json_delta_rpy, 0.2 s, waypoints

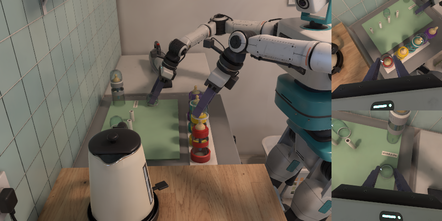R 616 -301 36, 47 -5 -88, -12 -99 0, 53. L 505 137 193, 37 -28 -88, -60 -80 0, 48. Base. Camera 738 1024 679, -12 -87 -47, -99 16 -4

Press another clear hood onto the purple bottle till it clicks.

{"right": {"position": {"x": -0.1, "y": 0.2, "z": -0.1}, "grip": 0.31}, "left": {"position": {"x": -0.1, "y": 0.0, "z": 0.1}, "grip": 0.31}}
